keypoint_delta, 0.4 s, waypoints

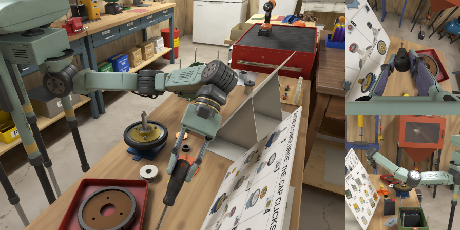R 11 401 412, -41 62 -67, -91 -26 31, 31. Base. Camera 570, -1 53 85, 100 2 0

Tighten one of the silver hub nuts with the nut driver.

R471404537506541551530523501 B500500500
